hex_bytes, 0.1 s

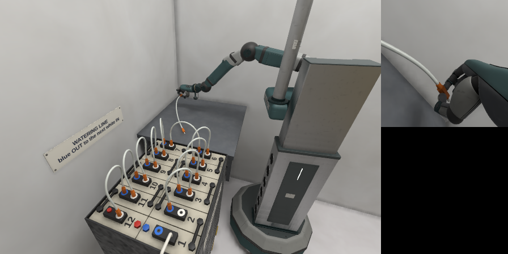R -79 542 1286, -41 81 42, -79 -54 29, 2, tips 18 34 107, 18 57 108, 7 45 63. Base. Camera 1479, 0 54 84, 100 1 0

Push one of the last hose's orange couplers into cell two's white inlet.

8118347B379485C8A8FED80080080080D800800800800800800800800
